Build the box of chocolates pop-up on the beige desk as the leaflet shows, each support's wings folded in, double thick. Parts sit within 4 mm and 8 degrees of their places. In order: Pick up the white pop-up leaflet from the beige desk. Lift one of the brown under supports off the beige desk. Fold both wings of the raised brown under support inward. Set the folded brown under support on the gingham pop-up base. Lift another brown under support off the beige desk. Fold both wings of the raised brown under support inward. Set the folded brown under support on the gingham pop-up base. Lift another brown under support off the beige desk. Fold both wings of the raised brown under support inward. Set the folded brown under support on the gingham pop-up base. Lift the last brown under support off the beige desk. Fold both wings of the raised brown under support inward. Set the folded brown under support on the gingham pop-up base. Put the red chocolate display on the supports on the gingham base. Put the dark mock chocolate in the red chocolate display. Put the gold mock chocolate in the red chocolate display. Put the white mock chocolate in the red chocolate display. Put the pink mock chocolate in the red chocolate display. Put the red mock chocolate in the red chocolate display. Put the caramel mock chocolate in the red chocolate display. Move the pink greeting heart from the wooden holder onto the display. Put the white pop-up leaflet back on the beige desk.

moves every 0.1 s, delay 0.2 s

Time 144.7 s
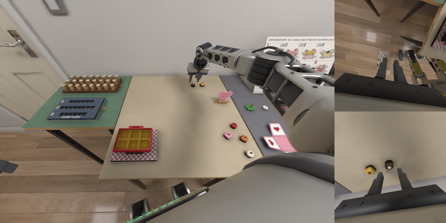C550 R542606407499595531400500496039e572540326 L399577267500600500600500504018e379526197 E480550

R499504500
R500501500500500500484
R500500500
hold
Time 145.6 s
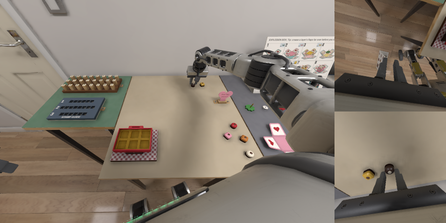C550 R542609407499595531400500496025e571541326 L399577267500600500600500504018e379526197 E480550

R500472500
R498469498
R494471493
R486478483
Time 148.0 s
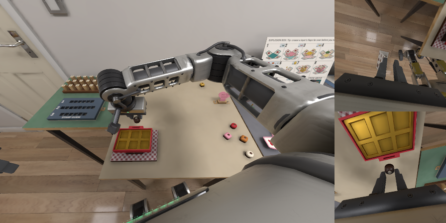C550 R467590319499595531400500496025e538535327 L399578267500600500600500504018e379526197 E480550

R483500481
R492500491
hold
hold
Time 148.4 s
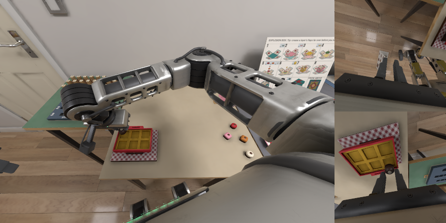C550 R458590307499595531400500496025e524536322 L399578267500600500600500504018e379526198 E480550

hold
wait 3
R500503501500499500500
R501507502
R501512502
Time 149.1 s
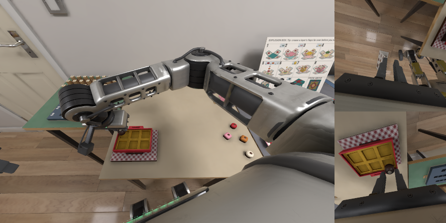C550 R457590307499595531400500496025e523537322 L399578267500600500600500504018e379526197 E480550

R501514501
R500511500
R500507500
hold
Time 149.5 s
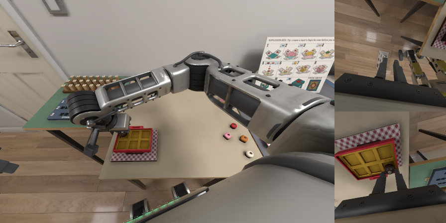C550 R458596308499595530400500495025e524539322 L399578267500600500600500504018e379526197 E480550

R500501500500500500507
hold
hold
hold
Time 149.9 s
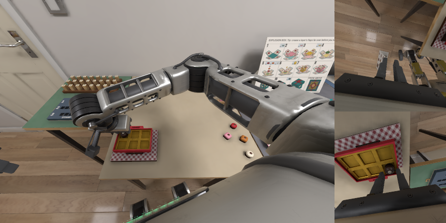C550 R458597308499595531400500495032e524540321 L399578267500600500600500504018e379526197 E480550

R500499500
R500494500
R500487500
R502478502
R506473506
R516477515
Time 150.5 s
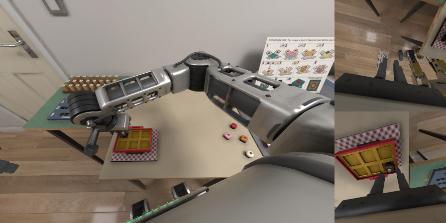C550 R458594308499595531400500495032e524538322 L399578267500600500600500504018e379526197 E480550

R526484525
R536492535
R541498539500501500500
R543501541
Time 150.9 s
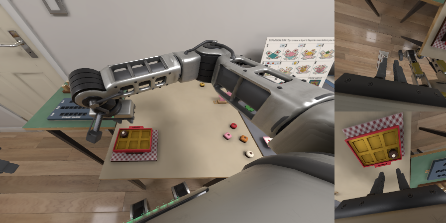C550 R464585314498595531400500495032e531533326 L399578267500600500600500504018e379526198 E480550

R543500541500501500503
R543500541
R543500541
R543500541500501499500e541494494
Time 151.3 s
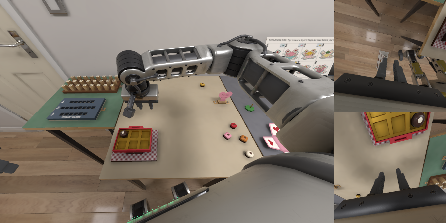C550 R482584332498595530400500496035e553532329 L399578267500600500600500504018e379526197 E480550

R543500542
R542500542
R542500541501501500500
R543500541
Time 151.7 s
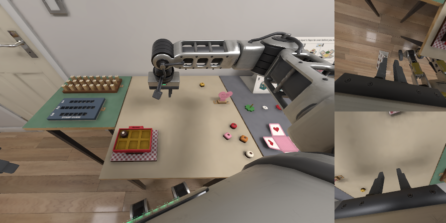C550 R500584350499595530400500497035e572531327 L399578267500600500600500504018e379526197 E480550

R543500541500501500503
R543500541
R543500541500501500500
R543500541
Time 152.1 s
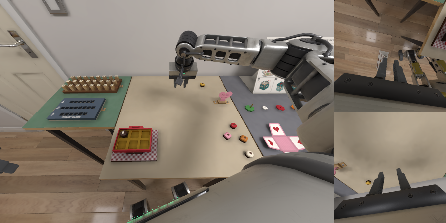C550 R520584371499595530400500499038e586530322 L399578267500600500600500504018e379526197 E480550

R543500541
R542500541501501500500e501496500
R542500541
R541501540
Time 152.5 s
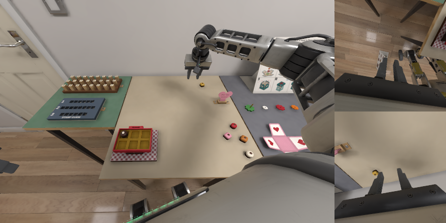C550 R536584387500595530400500499038e589531321 L399578267500600500600500504018e379526197 E480550

R537505536
R528514527
R517524517
R507533508
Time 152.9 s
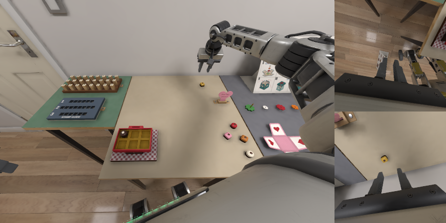C550 R555585406500595531400500500038e584531324 L399577267500600500600500504018e379526197 E480550

R502535503
R500528501500501500500
R499517500
R499508500
